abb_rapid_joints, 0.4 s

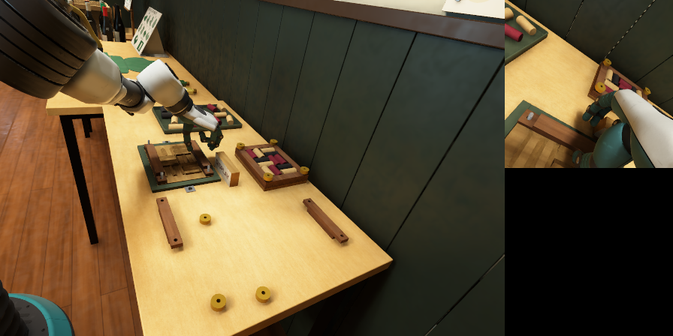R joints -23 52 84 9 -53 93, 294 -636 51, 7 -1 -100, 30 -95 3, 45, tips 15 17 125, 24 77 126, 7 77 126, -10 40 64, -22 40 59. Torso joints 442. Base. Camera -394 -629 430, 82 -20 -53, -14 -98 15
MoveAbsJ [-22.8,51.9,84.1,9.1,-52.6,93.3], vmax, fine, tool0;
g_MoveTo 44.9;
Set_thumb [14.8,16.8,124.7];
Set_index [23.8,76.6,125.7];
Set_middle [6.6,76.7,125.5];
Set_ring [-9.5,40.3,64.5];
Set_little [-21.7,39.6,59.4];
Set_torso [442.4];
Set_base [0.0,0.0,0.0];

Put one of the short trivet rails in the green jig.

MoveAbsJ [-19.2,57.3,78.5,21.8,-43.7,72.1], vmax, fine, tool0;
g_MoveTo 45.3;
Set_thumb [14.6,16.6,124.7];
Set_index [23.8,77.4,125.5];
Set_middle [6.6,76.8,125.5];
Set_ring [-9.5,40.3,65.2];
Set_little [-20.7,38.6,59.2];
